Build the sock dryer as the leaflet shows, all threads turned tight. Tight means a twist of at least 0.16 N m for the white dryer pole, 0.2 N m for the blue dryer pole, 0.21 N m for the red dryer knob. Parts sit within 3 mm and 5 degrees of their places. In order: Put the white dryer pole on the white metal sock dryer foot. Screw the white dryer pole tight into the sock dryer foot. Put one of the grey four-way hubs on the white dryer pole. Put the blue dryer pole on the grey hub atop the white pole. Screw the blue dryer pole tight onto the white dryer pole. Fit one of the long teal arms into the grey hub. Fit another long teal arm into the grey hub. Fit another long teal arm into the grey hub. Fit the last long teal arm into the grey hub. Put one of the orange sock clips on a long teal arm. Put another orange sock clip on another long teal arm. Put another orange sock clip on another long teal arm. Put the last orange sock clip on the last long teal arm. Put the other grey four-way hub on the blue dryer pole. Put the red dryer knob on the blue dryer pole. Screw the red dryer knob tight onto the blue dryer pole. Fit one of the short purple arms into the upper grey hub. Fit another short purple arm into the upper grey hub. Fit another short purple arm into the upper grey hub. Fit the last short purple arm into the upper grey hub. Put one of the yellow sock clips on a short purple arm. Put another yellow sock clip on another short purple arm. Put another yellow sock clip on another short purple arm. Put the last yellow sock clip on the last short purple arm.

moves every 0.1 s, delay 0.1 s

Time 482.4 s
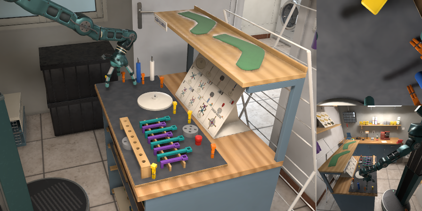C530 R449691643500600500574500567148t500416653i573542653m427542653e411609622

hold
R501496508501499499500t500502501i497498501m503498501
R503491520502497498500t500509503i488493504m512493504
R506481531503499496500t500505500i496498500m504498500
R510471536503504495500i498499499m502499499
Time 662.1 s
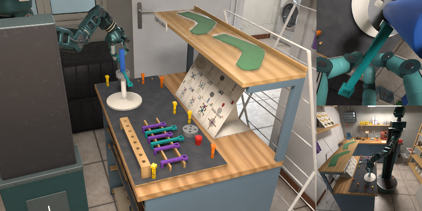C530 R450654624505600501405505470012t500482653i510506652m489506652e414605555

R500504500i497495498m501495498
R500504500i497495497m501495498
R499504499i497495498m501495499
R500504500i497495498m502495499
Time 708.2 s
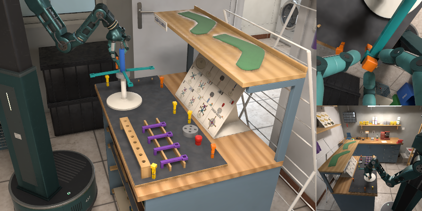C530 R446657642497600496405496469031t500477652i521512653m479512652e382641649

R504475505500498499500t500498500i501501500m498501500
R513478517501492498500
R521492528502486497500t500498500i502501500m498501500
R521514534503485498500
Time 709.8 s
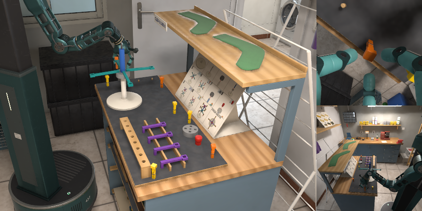C530 R451682663500600501414500448039t500472652i524514653m476514652e374646657

R500513499499497500500i497498499m503498499
R500514499t500505498i492496497m507496497
R500510499500499500500t500499500i499499500m501500500
R500506500t500502499i496498499m503498499
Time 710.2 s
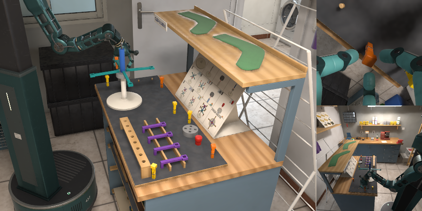C530 R451686663500600500416500446032t500475652i521512652m479512651e373646656

R500504500t500499502i503502502m498501502
Rt500501500i499499500m501499500
Rt500504499i495497498m505497498
Rt500502500i498499500m501499500
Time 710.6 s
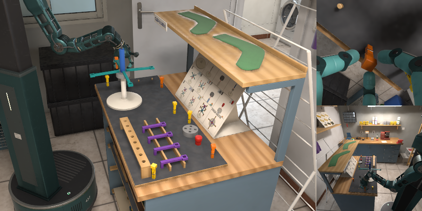C530 R451688663500600500416500445030t500476652i519511652m480512652e372647656

Rt500503501i498499501m502499501
Ri499499502
Rt500504501i497498501m503499501
Rt500505500i496498500m504498500
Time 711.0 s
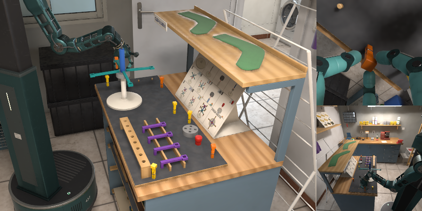C530 R451688663500600500416500445023t500479652i516510653m482510652e372647656

Rt500505500i495497500m504498500
Rt500506500i499500500m499500500
Rt500502499i496498498m503498498
Rt500504497i492495495m508495496
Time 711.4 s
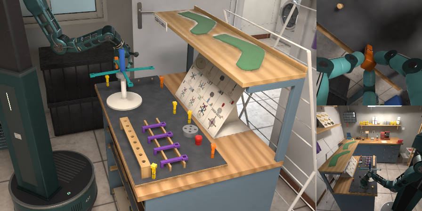C530 R451688663500600500416500445019t500484653i515509654m483510653e373647656

Rt500505496i489494494m512493494
Ri491495495m511494495
Rt500504498
Rm509495496
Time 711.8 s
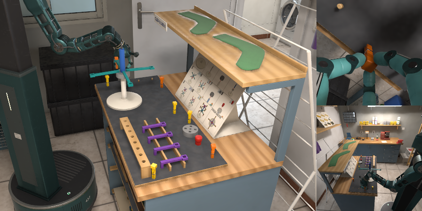C530 R451688663500600500416500445016t500485651i514508652m484509652e372647656

Ri491496496
Ri491496496
R500498500
R501488500500498500500i490496496m510495496
R503479498500494500500i490496496m510495496
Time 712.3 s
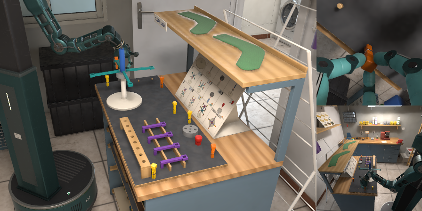C530 R451686663500600500417500445016t500485651i514508653m484509652e373646656

R509482496500485500500t500503499i490496495m510495495
R513490494500476501500i490496495m510495495
R515496492500471502500i490496495m510495495
R516499491500469501500i490497495m510495495
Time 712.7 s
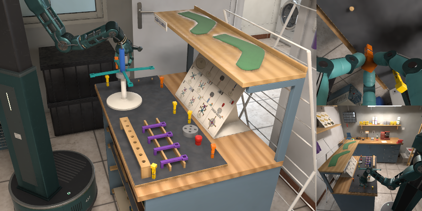C530 R455681661499600499433499426016t500485652i514508653m484509652e379643655

R516501491501468501500i490497495m510495495
R515501490501469500500i490497495m510496495
R513500490501469500500i490497496m510496496
R512501490501468500500i490497496m510496496
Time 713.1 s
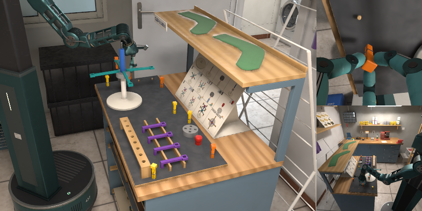C530 R462682657499600499473499404016t500485652i514508652m484509652e392636651

R512501490501468500500i490497496m510496496
R511501489501469500500i490497495m510496495
R509500489500469499500i489497495m510496495
R508500489499468499500i489497495m511496495
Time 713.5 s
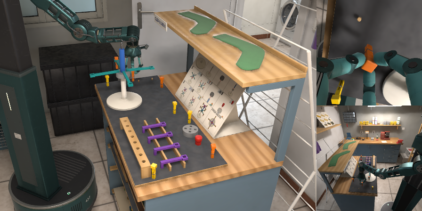C530 R467682652499600500525500403016t500485652i514508652m484509652e407621646

R506500489499468498500i490497496m510496496
R504499490499469497500i490497496m510496496
R502500490498469496500i490497496m511496496
R503500490497469496500i489497495m511496495
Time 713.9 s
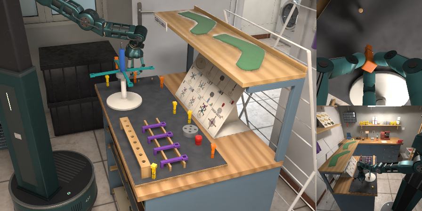C530 R469682647503600499565497424017t500485652i514508653m484509653e415608645

R502500490497469496500i489497495m511496495
R502499491498469496500i489497495m511496495
R502498491498469497500t500503499i489498495m511496495e509481503
R504496490497468497500i489498495m511496495e508482504
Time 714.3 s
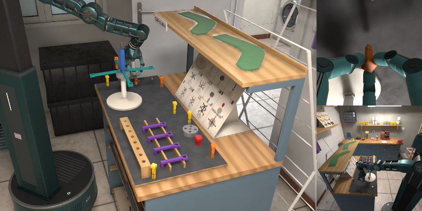C530 R470682643510600498591490461016t500485652i514508653m484509652e419600646

R504494490497468498500i489498495m511496495e503489504
R504493490497469499500i489498495m511496495e502493504
R504490490497469500500i489498495m511496495e503494504
R504486490497469501500i489498495m511496495e502498505
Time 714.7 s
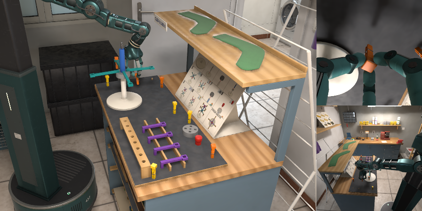C530 R472679639512599500599488506016t500485652i514508652m484509652e421596648

R505481490497469503500i489498495m511496495e503491504
R505477489497469504500i489498495m511496495
R507469488497469505500i489498495m511496495e507484503
R508462487498469506500t500502499i489498495m511496495e503488502
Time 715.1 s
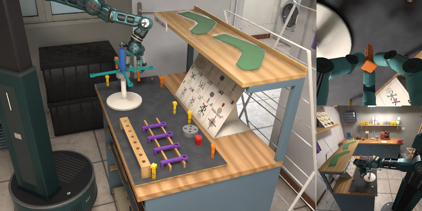C530 R475669634507600500586494550016t500485652i514508652m484509652e423591649

R511454485498470506500i489498496m511496495e502487501
R513449484499471505500i489498496m511496495e503483499
R515446484499473503500i489498496m511496495e504481498
R515446484500474502500i489498495m511496495
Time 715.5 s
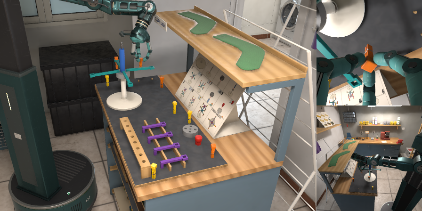C530 R480648627500600500558500581017t500484652i514508653m484509652e425584649

R515445485500475501500i489498495m511496495
R514445485500475501500i489498495m511496495
R512445486500475500500i489498495m511496495
R511444486501474500500i489498495m511496495
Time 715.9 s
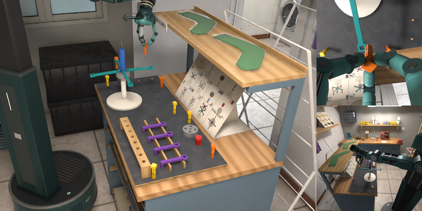C530 R486624621499600500525500597017t500484652i514508653m484509652e426574647

R509445486501472500500i489498495m511496494
R507445487502472500500i489498495m511496494
R504451489502474500500i489498495m511496495
R503457491502477500500i489498495m511496495
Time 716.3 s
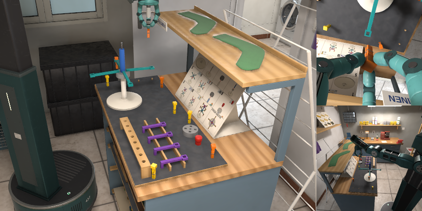C530 R489602615498600502485498599017t500484652i514508652m484509652e426564643

R501467492502481500500i489498495m511496495
R501474495502485500500i489498495m511496495
R501486497501491499500i489498495m511496495
Ri489498495m511496495
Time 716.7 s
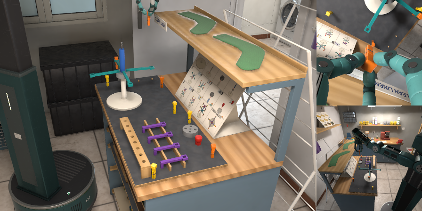C530 R490590613498600504464496593017t500484652i514508652m484509652e424556640

Ri489498495m511496495
Ri489498495m511496495
Ri489498495m511496495
Ri489498495m511496495
Ri490498495m511496495 B504500499
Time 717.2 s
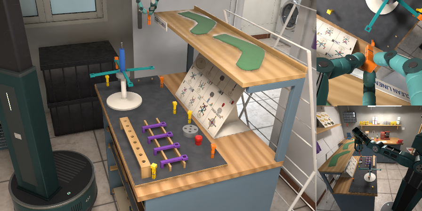C530 R490591613498600504464496593017t500484652i514508652m484509652e424557640

Ri490498496m511496495 B514500497
Ri489498496m511496495 B522500495
Ri489498496m511496495 B522500495
R502501506500500501500i489498495m511496495
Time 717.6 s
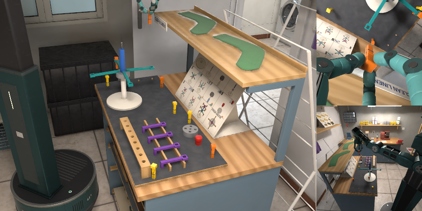C530 R492591616499600504465495593017t500484652i514508652m484509652e428557645

Ri489498495m511496495
Ri489498495m511496495
Ri490498495m511496495
Ri490498495m511496495
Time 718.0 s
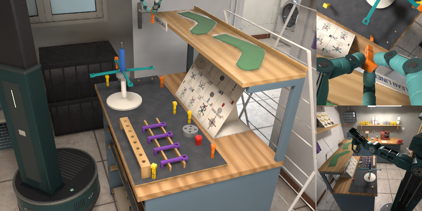C530 R493591619498600504465495594017t500484652i514508652m484509652e428556646

Ri489498496m511496495
Ri489498496m511496495
Ri489498496m512496495
Ri489498495m512496495
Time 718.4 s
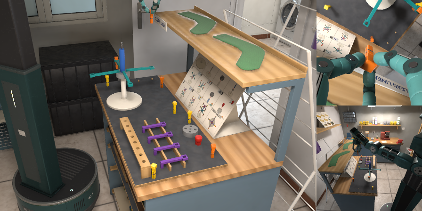C530 R493591619498600504465495594017t500484652i514508652m484509652e428556646

Ri489498495m512496495
Ri489498495m511497495
R500501501i489498495m512497495
R501506503i490498496m512497495e500506500
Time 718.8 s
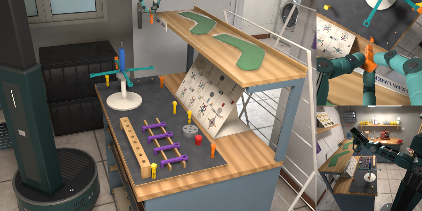C530 R492591618498600505465495594017t500484652i514508652m484509652e428557646

R501513502i490498496m512497495e500512500
R500518500i490498496m512497495e500518500
R499522499i489498495m512497495e500524500
R499527499i489498495m512497495e501530500
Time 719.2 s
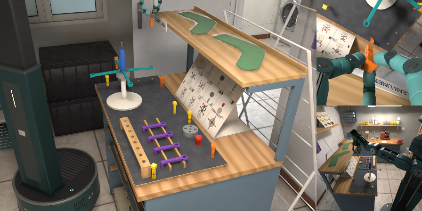C530 R493596619498600504465495594017t500484652i514508652m484509652e428561646

R500523500i489498495m512497495e500525500
R500518501i490498496m512497495e500519500
R500516501i490498496m512497495e500516500
R499517500i490498496m512497495e500517500
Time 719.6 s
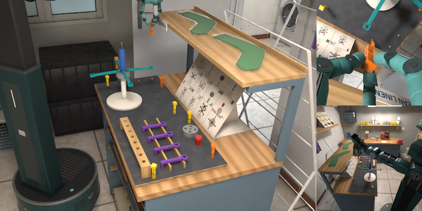C530 R493606618498600504465495594017t500484652i514508652m484509652e428574646

R499517500i489498495m512497495e500517500
R499519500i489498495m512497495e500519500
R500523500t499502499i489498495m512497495e500523500
R500522500t499502499i490498496m512497495e500521500
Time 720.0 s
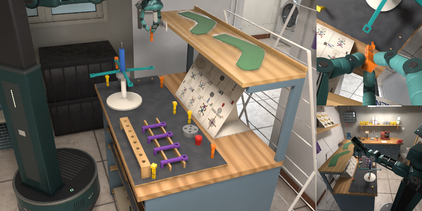C530 R492614618498600504465495594017t500484652i514508652m484509652e428582646

R500522500t499502499i490498496m512497495e500522500
R500520500t499502499i490498496m512497495e500521501
R499517500t499502499i490498495m512497495e500518500
R499518500t499502499i489498495m512497495e500519500
